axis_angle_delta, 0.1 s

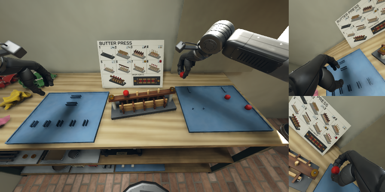R 623 -131 190, 0 0 -100, 97 24 0, 21, tips 15 27 124, 24 62 126, 6 64 125, -10 42 58, -22 41 52. L 417 416 238, 0 0 -100, -97 -26 0, 36, tips 15 -21 124, 24 -72 126, 7 -72 125, -10 -40 66, -21 -39 59. Base. Head 6 37. Camera 153 10 498, 69 8 -72, 10 -100 -1

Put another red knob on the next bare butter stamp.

right position: -2.0 5.3 0.2; rotation: -0.11 0.12 0.99 0.5; gripper: 0.6; thumb: 0.1 0.8 -0.2; index: -0.1 -0.5 -0.1; middle: 0.0 -0.2 -0.1; ring: 0.0 0.0 0.0; little: 0.0 0.0 0.0
left position: 0.0 0.0 0.0; gripper: 3.6; thumb: 0.0 0.0 0.0; index: 0.1 0.0 0.0; middle: 0.0 0.0 0.0; ring: 0.0 0.0 0.0; little: 0.0 0.0 0.0
base: 0.0 0.0 0.0
